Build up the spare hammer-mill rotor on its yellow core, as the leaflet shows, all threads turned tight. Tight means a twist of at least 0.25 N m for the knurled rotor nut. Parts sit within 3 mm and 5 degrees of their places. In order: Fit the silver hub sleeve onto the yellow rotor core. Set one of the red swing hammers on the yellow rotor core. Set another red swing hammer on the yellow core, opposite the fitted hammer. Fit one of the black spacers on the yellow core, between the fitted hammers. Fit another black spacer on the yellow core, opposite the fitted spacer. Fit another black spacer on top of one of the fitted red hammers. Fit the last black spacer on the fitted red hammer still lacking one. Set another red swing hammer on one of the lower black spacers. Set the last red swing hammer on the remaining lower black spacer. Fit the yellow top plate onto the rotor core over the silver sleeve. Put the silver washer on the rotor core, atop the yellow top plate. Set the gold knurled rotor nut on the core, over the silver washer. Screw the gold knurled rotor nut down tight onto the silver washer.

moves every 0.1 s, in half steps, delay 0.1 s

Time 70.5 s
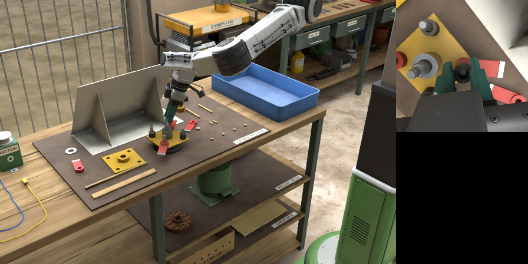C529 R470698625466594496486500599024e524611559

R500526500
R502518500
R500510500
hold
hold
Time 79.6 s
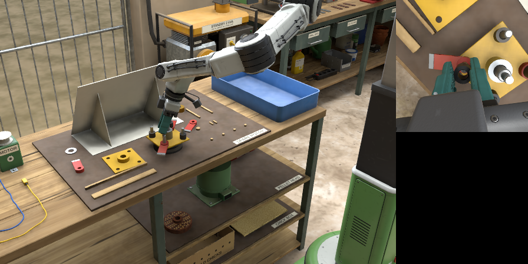C529 R466693595466594495486500599024e539603545

hold
hold
R500508500
R500518500
R500524500
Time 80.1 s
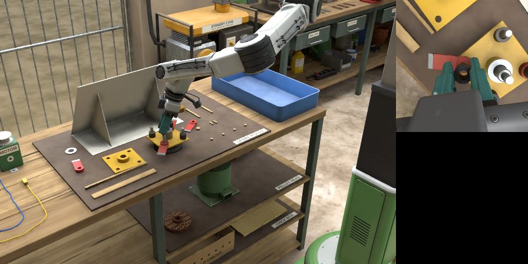C529 R466694596466594495486500599024e539603545

R500524500
R500528502
R500532502
R500528500e496512506
R500520500
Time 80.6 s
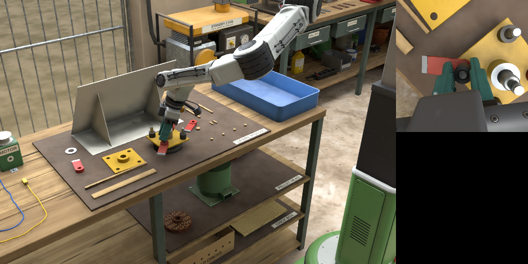C529 R466702596466594496486500599024e539609547

hold
R502502500
hold
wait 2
R500500500500500500515
hold
